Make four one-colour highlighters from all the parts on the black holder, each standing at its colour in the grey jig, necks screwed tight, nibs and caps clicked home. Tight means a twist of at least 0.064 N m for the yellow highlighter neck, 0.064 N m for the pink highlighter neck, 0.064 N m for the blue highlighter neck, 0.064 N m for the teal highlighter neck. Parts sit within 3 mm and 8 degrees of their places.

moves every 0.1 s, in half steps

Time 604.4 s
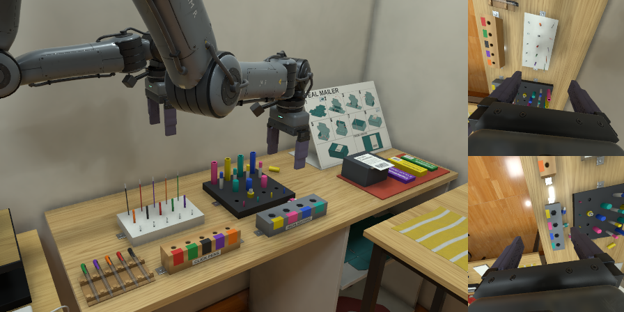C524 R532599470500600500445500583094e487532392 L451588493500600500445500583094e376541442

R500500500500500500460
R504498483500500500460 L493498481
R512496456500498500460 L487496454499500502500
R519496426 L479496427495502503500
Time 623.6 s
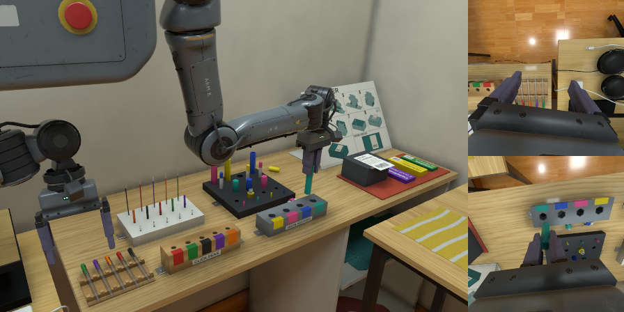C524 R557623499500600500419499441018e487577446 L430615393515597481408507463094e358569341

R529518475500516498500
R508514492
R500508500500500500500
hold
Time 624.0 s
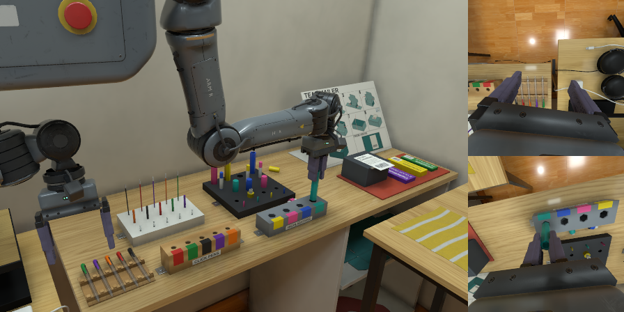C524 R559626497500600499417500445018e488577444 L430615394515597481408507463094e357569341

hold
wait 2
R499500502
R499502502
R500508502
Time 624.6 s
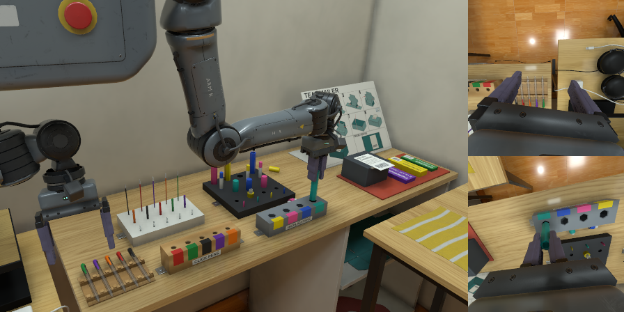C524 R559626497500600500417500445018e488577444 L430615393515597481408507463094e357569341

R500510502
R500510500
R500512500
R498514500
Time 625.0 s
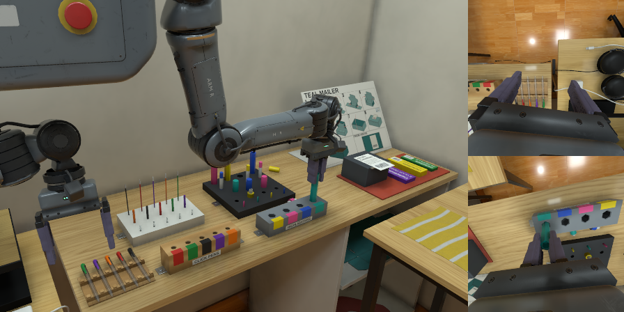C524 R559628497500600499417500445018e489577443 L430615393515597481408507463094e357569341

R500512500
R500510500
R500510500
R500512500
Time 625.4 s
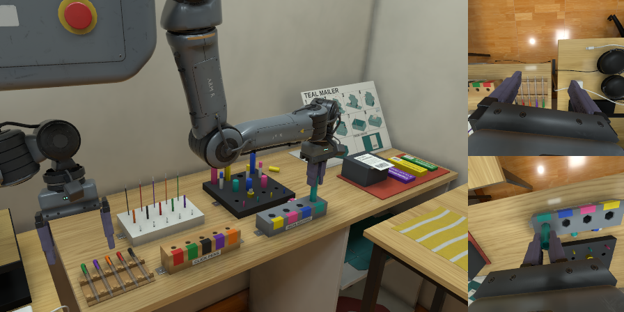C524 R559631498500600500417500445018e489577442 L430615393515597481408507463094e357569341

R500512500
R500510500
R500510500
R500510500
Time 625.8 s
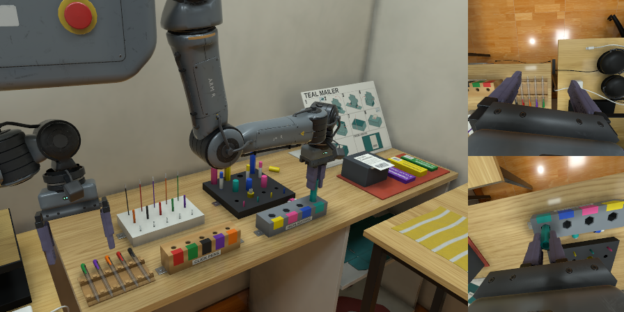C524 R559633497500600500417500445018e490577442 L430615393515597481408507463094e357569341

R500510500
R500512500
R500510500
R500506500
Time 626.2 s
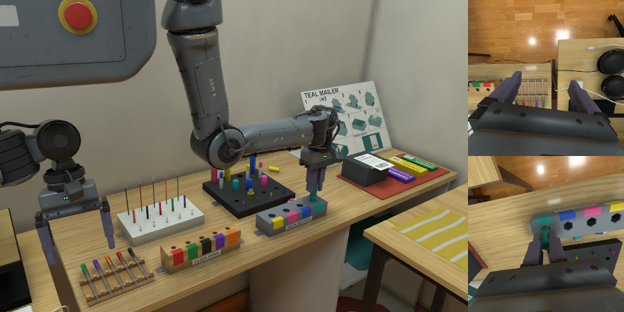C524 R559635497500600500417500445018e490577441 L430615393515597481408507463094e357569341

hold
hold
R500500500500500498512
hold
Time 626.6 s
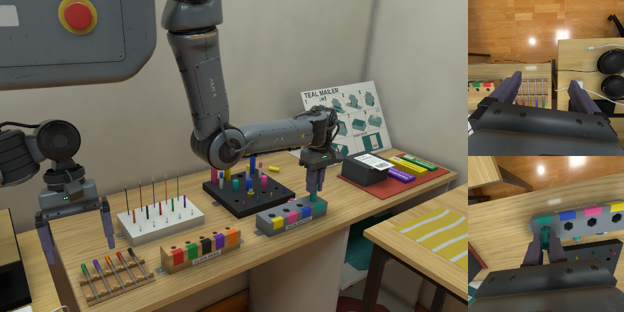C524 R559636498501600499417500445018e491577441 L430615393515597481408507463094e357569341

R500500500500500500500
hold
hold
hold
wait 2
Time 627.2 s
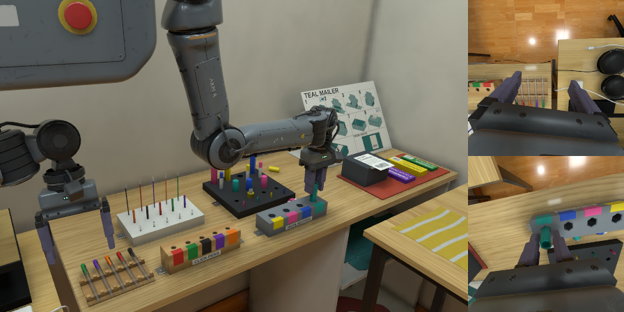C524 R559636498500600499417500445030e491577441 L430615393515597481408507463094e357569341

R500480500500500500507
R500458500
R500444502
R494446501
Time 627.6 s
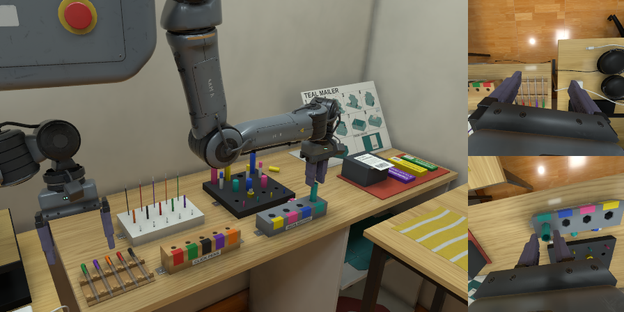C524 R559628498500600500417500445036e489577443 L430615393515597481408507463094e357569341

R465476500500494500500
R430510500500486500500
R411536498500484502500
R411548498500484502500
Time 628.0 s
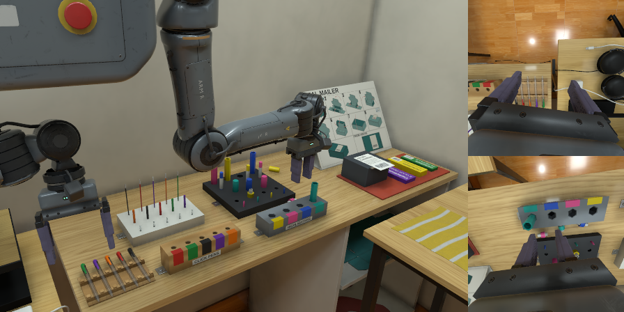C524 R549626498501600500421500439037e480578439 L430615394515597481408507463094e357569341

R430564500500482500500
R451576501500482500500
R473568498500486502500
R490548500500492502500
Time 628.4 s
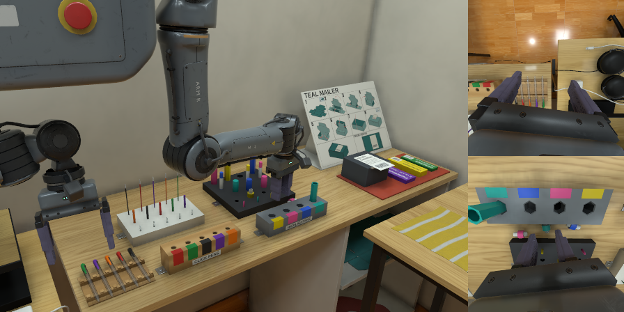C524 R535641497500600499429500429037e478579430 L430615393515597481408507463094e358569341

R498524500502496500500
hold
R500500500500500500500
R500500502
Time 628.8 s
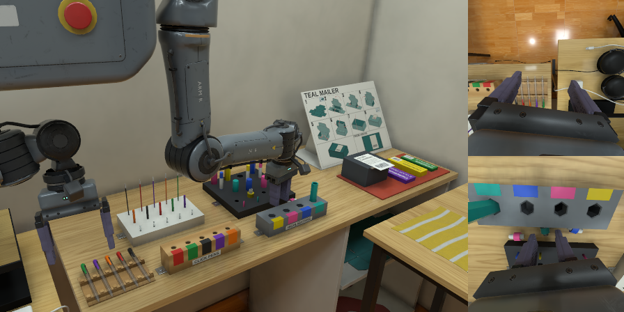C524 R534646497500600500431500427037e479579429 L430615393515597481408507463094e358569341

R500502502
R500516500500502500500
R500530500500504500500
R500534500
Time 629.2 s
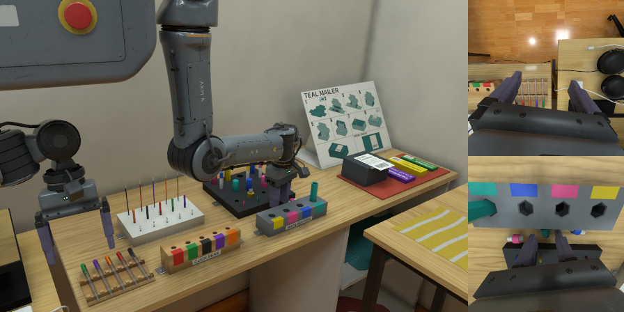C524 R534649498500600500430500429037e481578429 L430615393515597481408507463094e357569341

R500532502
R500522502
R500512500
hold
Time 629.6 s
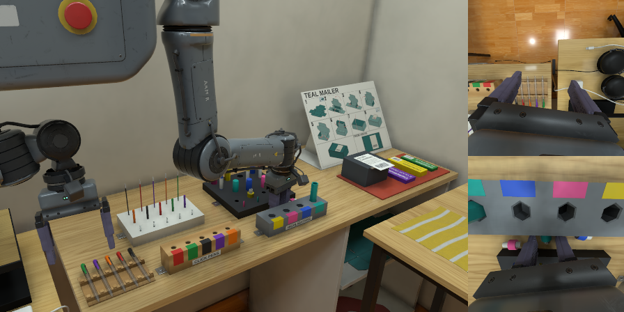C524 R535654498500600500430500429037e483578428 L430615393515597481408507463094e357569341

hold
R500498500500500500479
hold
R500500500
hold
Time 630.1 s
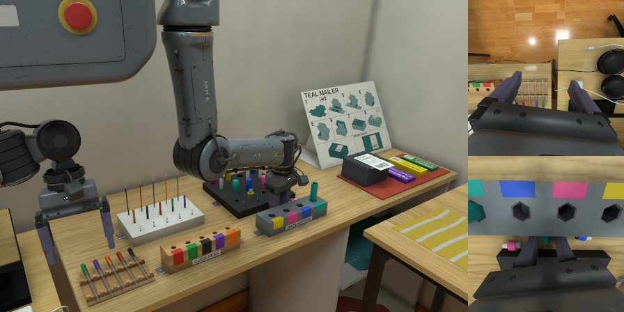C524 R534654498500600500430500429029e483578428 L430615393515597481408507463094e357569341

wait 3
R500500500500500500495
hold
hold
R500496500
R500492502500504500500
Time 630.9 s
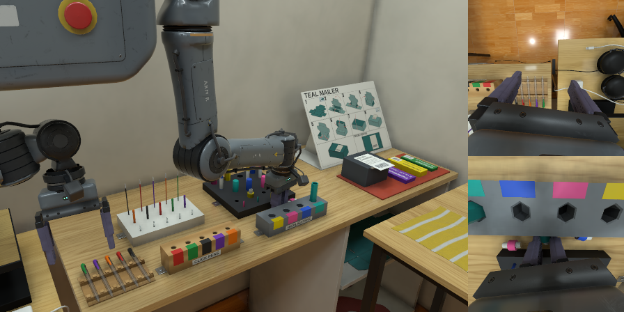C524 R535654498500600500430500429020e483578428 L430615393515597481408507463094e357569341

R500494510500522500500
R500498516500538500500
R499504513500528500500
R499506504
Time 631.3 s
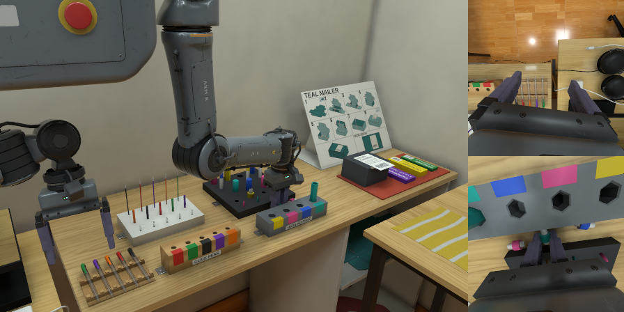C524 R534654500500600500417500444020e483578430 L430615394515597481408507463094e357569341

R502504500500502500500
R502502500
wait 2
R500500500500500500517
hold
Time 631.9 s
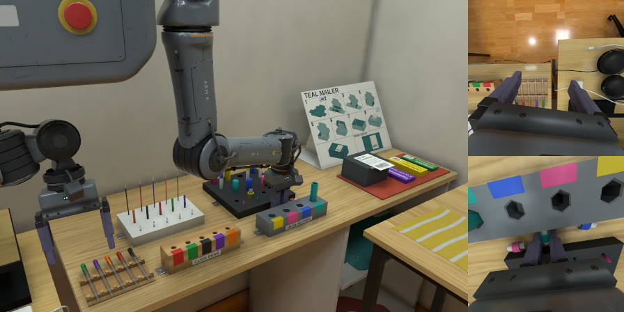C524 R535654500500600500417500444020e483578430 L430615393515597481408507463094e357569341

hold
hold
hold
hold
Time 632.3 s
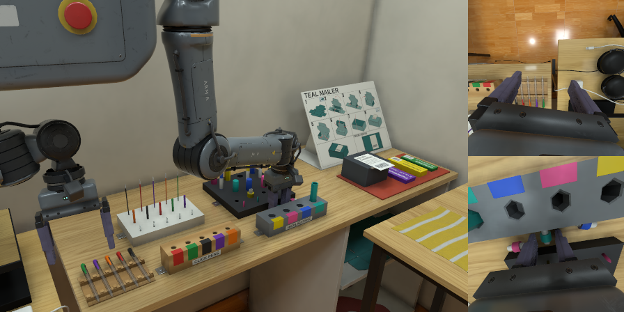C524 R535654500500600500417500444037e483578430 L430615393515597481408507463094e357569341

hold
hold
R500480500
R501460498
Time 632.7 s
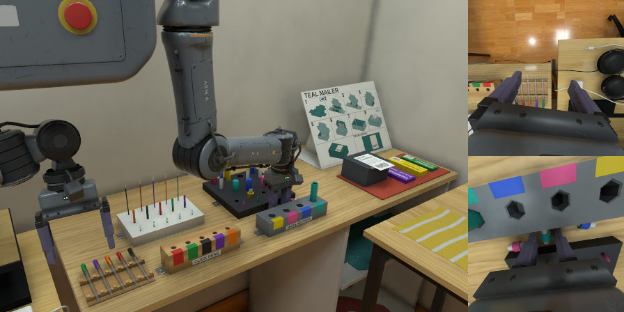C524 R535652500500600500417500444037e482578430 L430615393515597481408507463094e357569341

R505460488
R511470479
R510484483
hold
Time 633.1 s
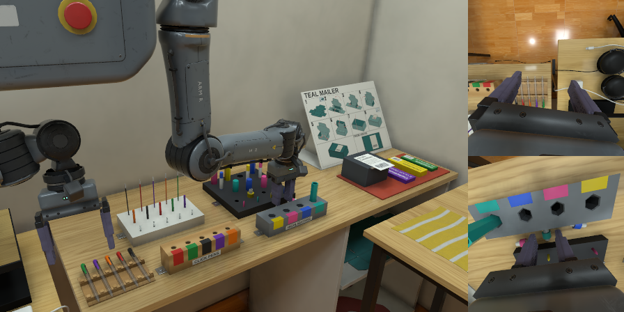C524 R537646497500600500417500444037e479579430 L430615393515597481408507463094e357569341

hold
hold
R500500500500500498500
R500508500
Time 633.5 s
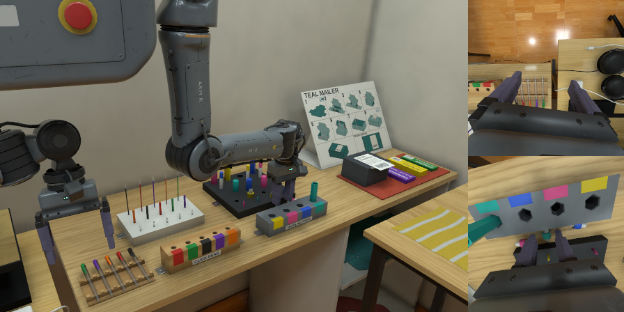C524 R536646497500600500417500444037e479579430 L430615394515597481408507463094e357569341

R500522500500502500500
R500532500
R500534500
R502528500
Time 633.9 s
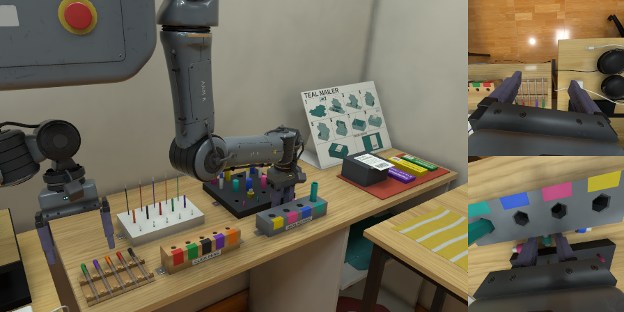C524 R536652497500600500416500445037e482578429 L430615393515597481408507463094e357569341

R502518500
hold
R498502500
R498500500500500500475
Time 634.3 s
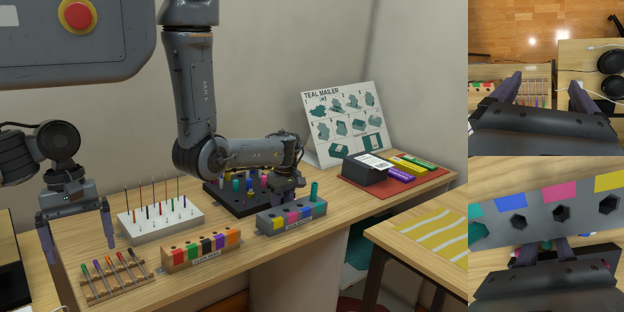C524 R537654497500600500416500445037e483578429 L430615393515597481408507463094e357569341

hold
hold
hold
hold
hold
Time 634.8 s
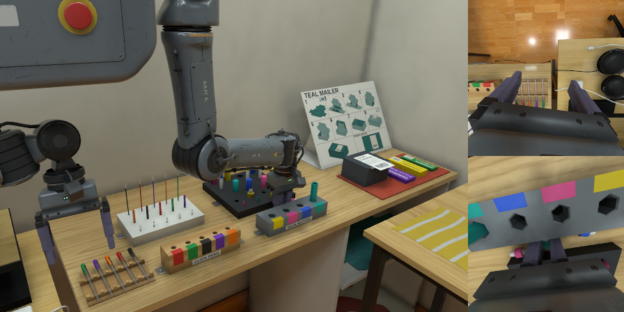C524 R536654497500600500416500445019e483578429 L430615393515597481408507463094e357569341

hold
hold
R500476500500500500490
R500450500
R500436500
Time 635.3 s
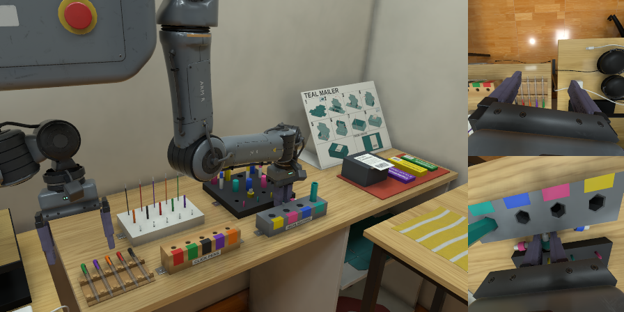C524 R536647497500600500416500445019e480578429 L430615393515597481408507463094e357569341

R502434501501496498500
R515448503515474486500
R526462504528450473500
R535468500532440462500
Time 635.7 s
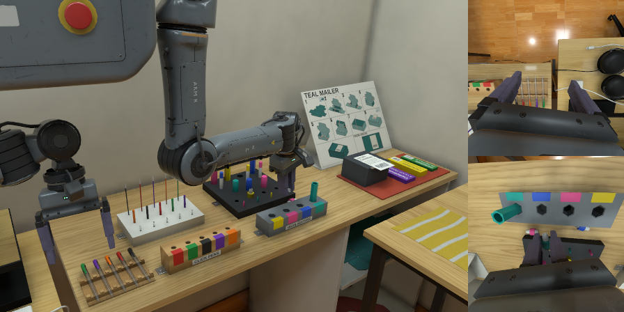C524 R539637498510599512429516431019e476578424 L430615394515597481408507463094e358569341

R538466503531438456500e532482385
R540464503529440450500e554468372
R538464503526442446500e560454373
R537466501523444441500e551450393
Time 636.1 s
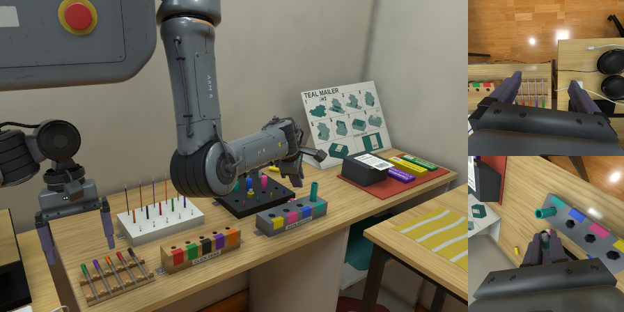C524 R549628499534582545486552416019e487572398 L430615393515597481408507463094e358569341

R535466502520448436500e532454418
R533468502516454430500e517464442
R533472500514458427500e509474461
R531478499511464425500e503486479
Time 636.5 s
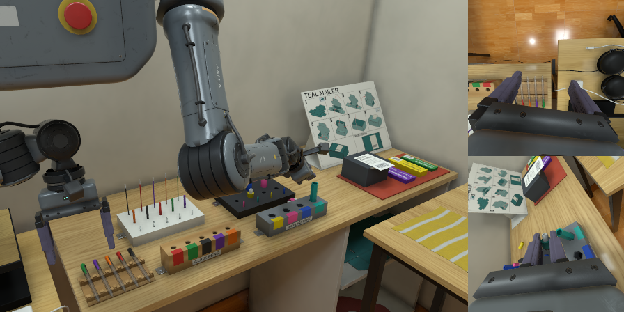C524 R556621499550553568543553427019e492564384 L430615393515597481408507463094e358569341

R526482498508470422500
R520488499506476421500
R516496500505482419500
R511504502504488423500
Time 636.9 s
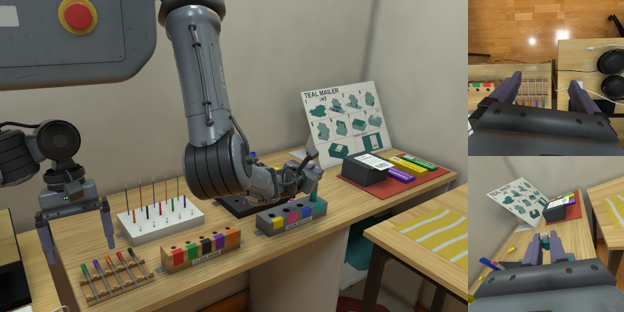C524 R560620499559515579577518439019e493564386 L430615393515597481408507463094e357569341

R504510501505494433500
R500514502503498460500
R500512502
hold
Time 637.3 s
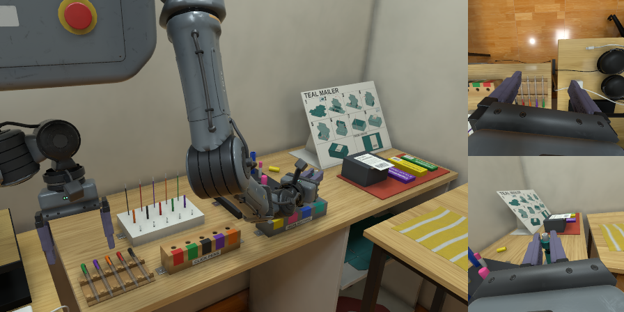C524 R561622499560499580580499440019e493569394 L430615394515597481408507463094e357569341

hold
hold
R500502500
R500502498500498502500
R500504498
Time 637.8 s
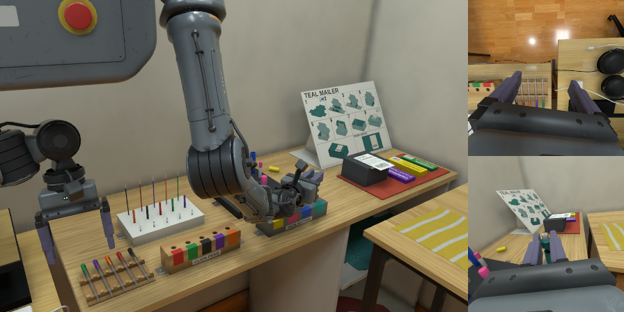C524 R561623499559500581581500441019e493569394 L430615394515597481408507463094e357569341

R500506498
R498510500500500502500
R500510500
R500508500
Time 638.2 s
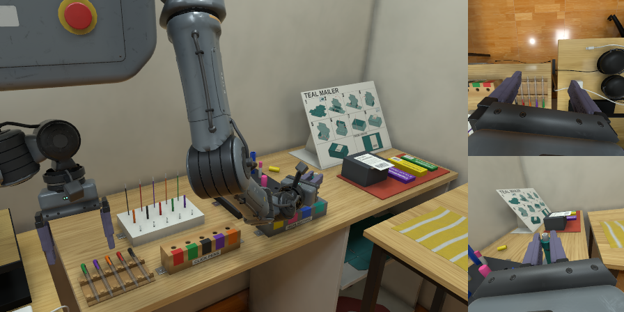C524 R560624499559500581581501441019e493569394 L430615393515597481408507463094e357569341

hold
hold
R500500500
hold
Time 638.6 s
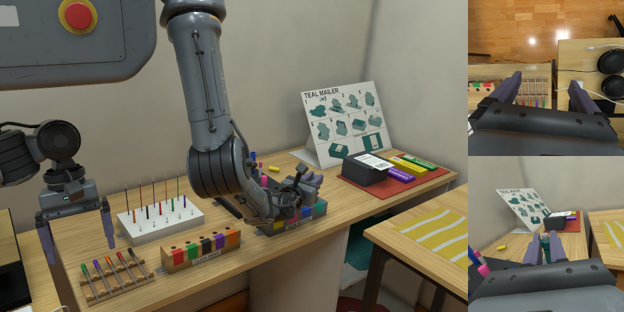C524 R561625499559500581581501441019e493569395 L430615394515597481408507463094e357569341

hold
hold
R500500500500500500514
hold
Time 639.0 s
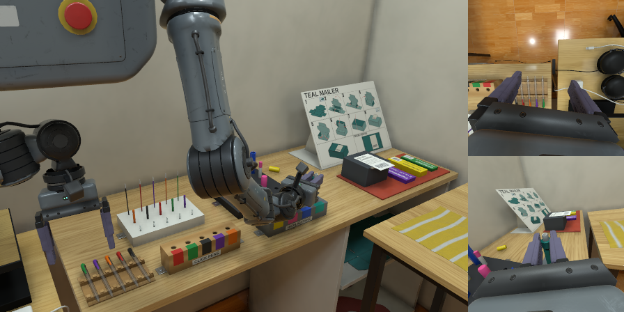C524 R561625499559500581581501441019e493569395 L430615394515597481408507463094e357569341

hold
hold
hold
hold
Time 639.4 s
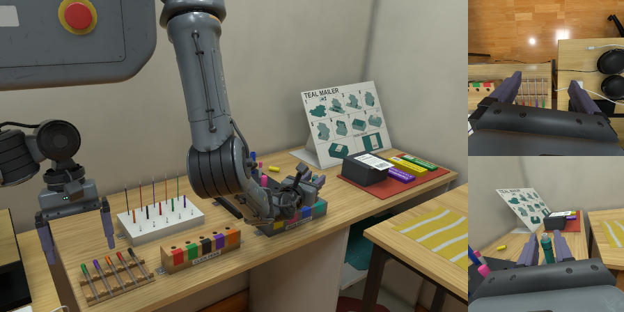C524 R561625499559500581581501441032e493569395 L430615393515597481408507463094e357569341

hold
hold
hold
hold
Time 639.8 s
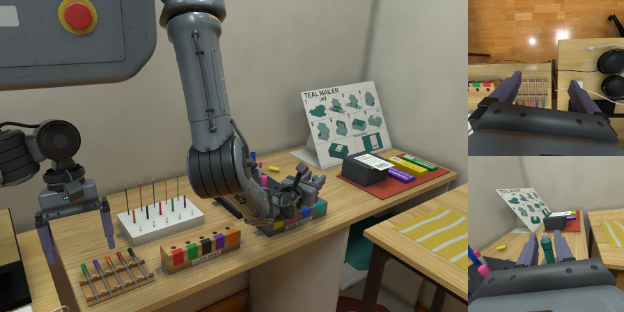C524 R561625499559500581581501441033e493569395 L430615393515597481408507463094e357569341

hold
hold
hold
hold
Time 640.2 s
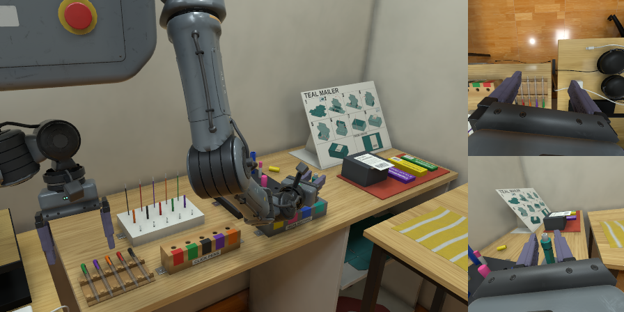C524 R561625499559500581581501441033e493569395 L430615393515597481408507463094e357569341

hold
hold
hold
R500472500
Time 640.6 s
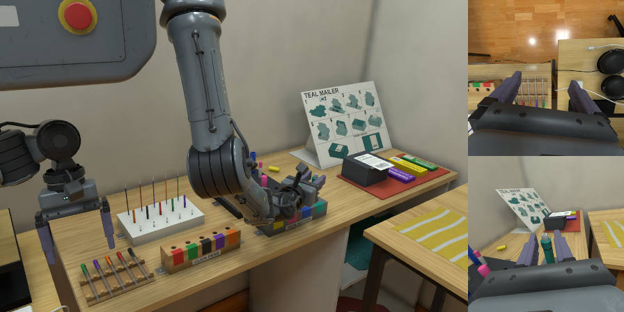C524 R561624499559500581581501441033e493569395 L430615394515597481408507463094e357569341

R500448500496500499500
R502458500470498495500
R500480500445496493500
R502486501434490491500
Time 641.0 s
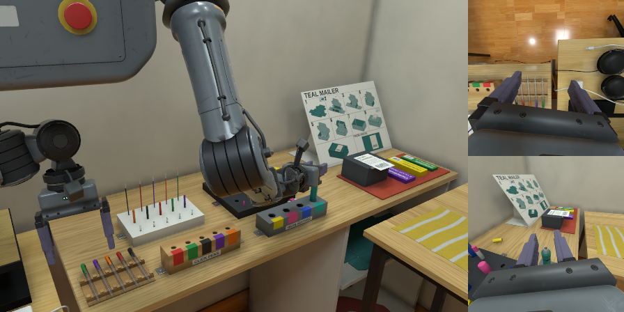C524 R561616499557521579582481446033e499562385 L430615393515597481408507463094e358569341

R501488504430486492500e570448467
R503490505430480492500e578448484
R501492506431476494500e590442499
R503492503433472495500e600436513 L500500500
